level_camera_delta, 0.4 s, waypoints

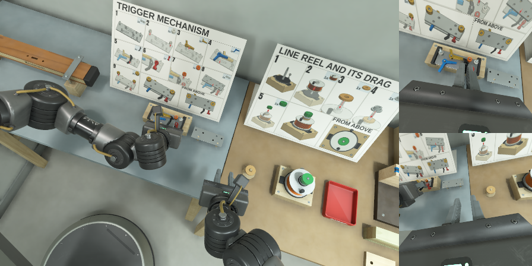R 133 697 187, 17 65 74, 97 0 -23, 24. L -25 775 378, 19 67 72, 97 0 -25, 6. Base. Camera 843, 8 91 41, 100 -9 0

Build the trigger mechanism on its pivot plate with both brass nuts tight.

R500500500 L500504500500500500494 B500500500
